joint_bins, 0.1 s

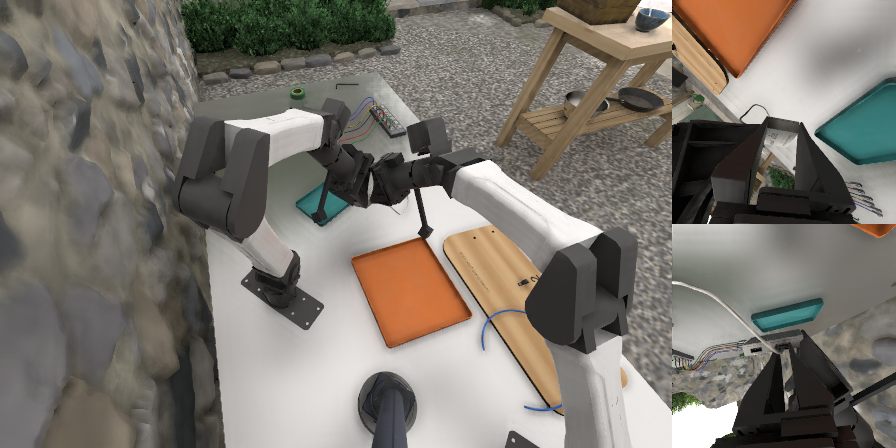R joints 56 47 55 33 65 -17, 350 229 102, 2 77 -64, -99 9 8, 13. L joints -10 -13 128 43 61 -2, 322 262 91, 41 -43 -81, 6 90 -44, 39. Camera -99 42 637, 50 34 -80, 56 -83 0

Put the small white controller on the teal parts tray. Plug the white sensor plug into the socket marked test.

128 128 128 128 128 128 10 128 128 128 128 128 128 99
